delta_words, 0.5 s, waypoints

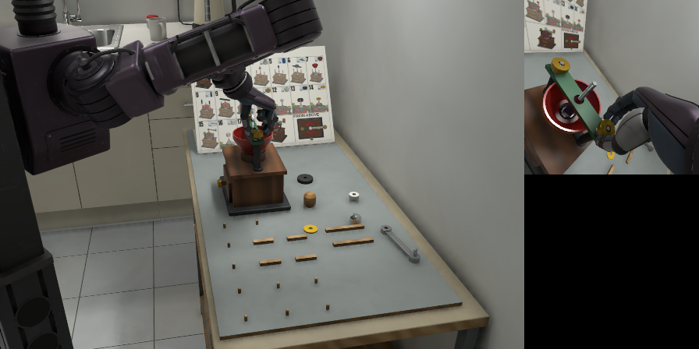R -11 447 1068, 0 100 -1, 88 0 48, 24, tips 14 19 105, 20 55 105, 5 56 105, -8 35 47, -18 36 43. Base. Camera 656, 0 46 89, 100 0 0

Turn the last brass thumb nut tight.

R left 1 near 1 ccw 57 open 9t500497500i500506500m500507500r499499507l501497505 B500500500
